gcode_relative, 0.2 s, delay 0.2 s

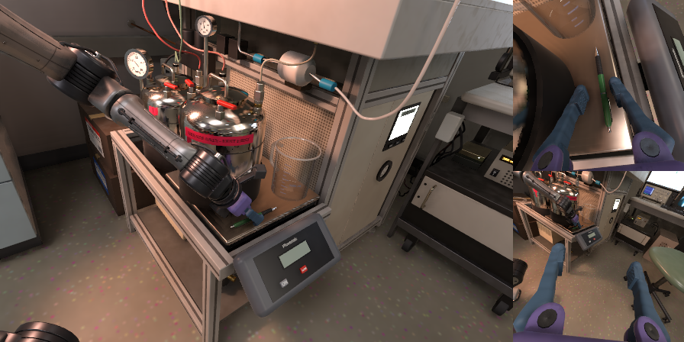R 479 -118 732, 25 94 -23, 97 -26 -1, 100. L 483 492 496, 43 46 -78, 72 -70 -1, 35. Camera 499 -32 958, -2 84 -54, 99 10 11

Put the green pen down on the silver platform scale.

T2 G91 G1 X-2.7 Y-11.3 Z26.7 A0.0 B0.0 C0.0 S35.7
